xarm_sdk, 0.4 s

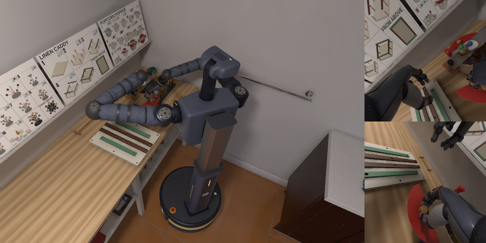R 460 170 992, 0 0 -100, 23 97 0, 15, tips 16 34 123, 24 64 125, 6 65 124, -10 42 56, -22 41 51. L 410 315 1124, 0 0 -100, -82 -57 0, 34, tips 15 -22 125, 24 -71 125, 6 -72 125, -10 -40 66, -21 -39 59. Base. Camera -671 490 2090, 59 -30 -75, -38 -92 7
right.set_servo_cartesian([459.9, 170.2, 992.5, 179.9, -0.1, 166.5])
right.set_gripper_position(133)
right.move_thumb(15.9, 34.1, 122.8)
right.move_index(24.1, 63.8, 124.5)
right.move_middle(6.3, 64.6, 124.3)
right.move_ring(-10.3, 42.5, 55.9)
right.move_little(-21.8, 41.5, 51.3)
left.set_servo_cartesian([410.0, 315.2, 1123.8, -179.9, 0.2, -54.9])
left.set_gripper_position(301)
left.move_thumb(15.1, -22.5, 124.6)
left.move_index(23.9, -71.4, 125.0)
left.move_middle(6.4, -71.5, 125.4)
left.move_ring(-9.8, -39.8, 66.4)
left.move_little(-21.1, -39.3, 59.2)
base.move(0.0, 0.0, 0.0)

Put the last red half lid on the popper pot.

right.set_servo_cartesian([525.6, 157.2, 1042.8, 179.9, 0.1, 172.2])
right.set_gripper_position(1)
right.move_thumb(17.3, 52.8, 115.5)
right.move_index(22.0, 54.2, 121.5)
right.move_middle(5.9, 54.8, 120.1)
right.move_ring(-10.1, 42.4, 55.9)
right.move_little(-21.2, 41.0, 51.8)
left.set_servo_cartesian([410.1, 315.0, 1124.1, -179.9, 0.3, -54.9])
left.set_gripper_position(296)
left.move_thumb(15.3, -22.6, 124.7)
left.move_middle(6.5, -71.5, 125.5)
left.move_ring(-9.9, -39.7, 66.4)
left.move_little(-20.9, -39.3, 59.2)
